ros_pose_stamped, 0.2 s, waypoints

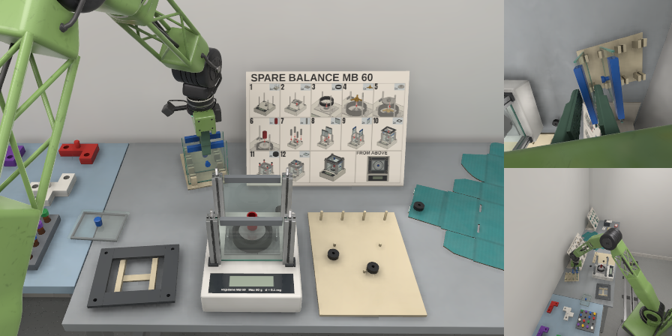R 834 168 111, 1 0 -100, 67 75 1, 22. Base. Camera 141 -451 814, 64 44 -64, 56 -83 -1
pose: {position: {x: 0.8344, y: 0.1679, z: 0.1112}, orientation: {x: 0.356, y: 0.934, z: 0.003, w: 0.002}}
gripper: {position: 0.0221}
base: {forward: 0.0000, left: 0.0000, turn_left: 0.000}

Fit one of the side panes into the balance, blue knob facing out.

pose: {position: {x: 0.8337, y: 0.1672, z: 0.1122}, orientation: {x: 0.356, y: 0.934, z: 0.003, w: 0.002}}
gripper: {position: 0.0001}
